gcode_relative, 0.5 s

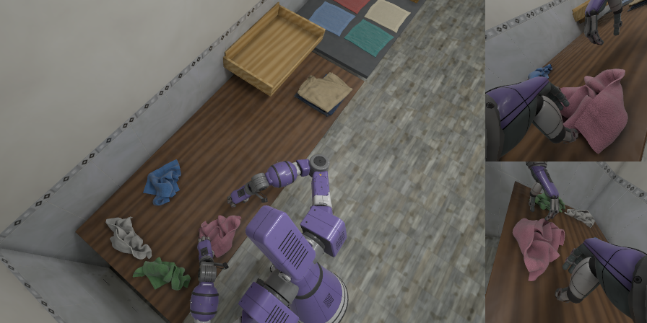R 441 -132 119, 0 0 -100, 57 82 0, 40, tips 15 19 124, 21 74 125, 4 75 125, -12 75 122. L 422 129 77, 5 -16 -99, -84 53 -13, 49, tips 15 -15 124, 21 -79 126, 4 -79 126, -12 -80 121. Base. Camera 193 205 1583, 24 -33 -91, -79 -61 2

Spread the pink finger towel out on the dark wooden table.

T2 G91 G1 X-5.0 Y6.6 Z-0.9 A-6.2 B-7.5 C-16.6 S48.9
